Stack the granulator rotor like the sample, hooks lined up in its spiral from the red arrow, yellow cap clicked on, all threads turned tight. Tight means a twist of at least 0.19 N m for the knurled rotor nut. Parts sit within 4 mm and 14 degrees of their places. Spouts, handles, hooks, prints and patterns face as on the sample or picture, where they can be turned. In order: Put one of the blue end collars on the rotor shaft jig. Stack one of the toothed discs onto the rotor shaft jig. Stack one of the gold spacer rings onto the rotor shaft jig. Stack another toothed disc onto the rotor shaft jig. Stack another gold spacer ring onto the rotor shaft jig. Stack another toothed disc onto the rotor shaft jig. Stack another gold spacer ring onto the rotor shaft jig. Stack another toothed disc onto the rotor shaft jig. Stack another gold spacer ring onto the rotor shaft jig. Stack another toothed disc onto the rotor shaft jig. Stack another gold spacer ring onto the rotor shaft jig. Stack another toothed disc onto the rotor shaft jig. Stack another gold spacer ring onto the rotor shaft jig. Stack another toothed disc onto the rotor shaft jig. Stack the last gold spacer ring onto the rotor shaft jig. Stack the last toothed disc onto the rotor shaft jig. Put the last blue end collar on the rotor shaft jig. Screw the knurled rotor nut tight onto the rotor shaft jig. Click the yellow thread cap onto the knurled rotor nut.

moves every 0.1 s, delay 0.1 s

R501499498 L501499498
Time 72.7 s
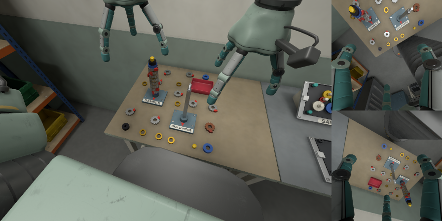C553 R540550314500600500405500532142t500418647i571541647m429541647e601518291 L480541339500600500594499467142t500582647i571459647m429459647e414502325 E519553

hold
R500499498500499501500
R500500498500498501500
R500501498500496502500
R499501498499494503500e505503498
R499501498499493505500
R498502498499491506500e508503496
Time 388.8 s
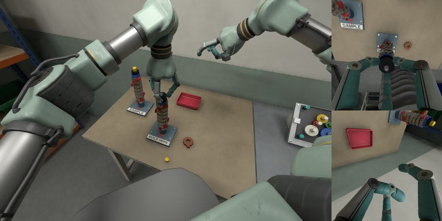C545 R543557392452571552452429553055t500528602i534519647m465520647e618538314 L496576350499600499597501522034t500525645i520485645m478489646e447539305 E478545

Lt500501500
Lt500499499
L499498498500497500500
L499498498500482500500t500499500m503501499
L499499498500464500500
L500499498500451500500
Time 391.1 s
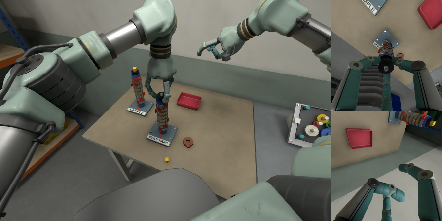C545 R543556391452571552452429553055t500528602i534519647m465520647e618538313 L496576349500600498563501578029t500521646i519488646m480489645e445533304 E478545

Lt500479488i472517481m528515483
L499498498500510500500
L499498498500528500500
L499497498500546500500t500480489
L499497498500555499500
L499497498500546499500
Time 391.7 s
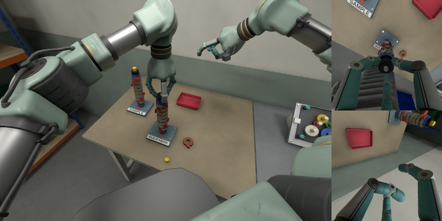C545 R543556391452571552452429553055t500528602i534519647m465520647e618538313 L496576349499600498586502550028t500520645i519488646m480490645e446537305 E478545

L499497499501528499500
hold
Lt500477487i469519478m531515479
Lt500474484i467521474m535517475
Lt500471482i464523470m538518472
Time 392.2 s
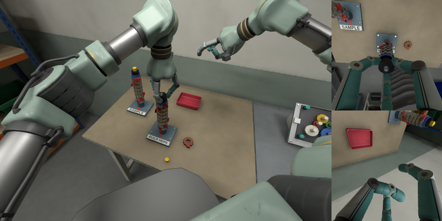C545 R543556391452571552452429553055t500528602i534519647m465520647e618538313 L496576349500600499598501519027t500520645i519488645m480490645e447540305 E478545

Lt500484493i479513488m521510489
Lt500501500i500500501m500500501
Lt500502500i501499500m499499500
Lt500502500i502499500m498499500
Lt500503499i503499499m498499499
L499499498t500502500i503499500
Li502499500m499499499
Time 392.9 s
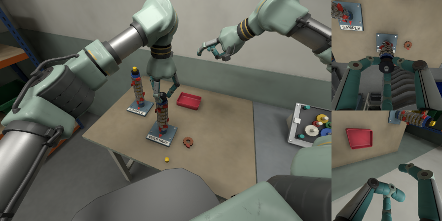C545 R543556391452571552452429553055t500528602i534519647m465520647e618538313 L496576350500600499598501519035t500524645i521487646m476488646e447539305 E478545

Lm500499500
L499498498500490500500t500501500i501499500
L499498498500472500500t500503501i502499501m500499501
L499498498500456501500t500503501m500499501
L499499498500448501500t500503501m500498501
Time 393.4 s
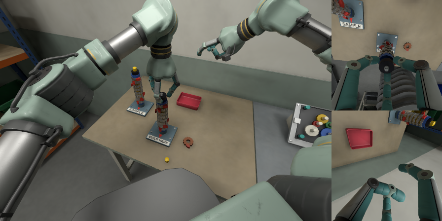C545 R543556391452571552452429553055t500528602i534519647m465520647e618538313 L496576349500600499593501537039t500527646i524485646m475487646e446537305 E478545

L500499498500456501500i501500500
L499499498500474500500i501500500
Lm499500500
L499498498
hold
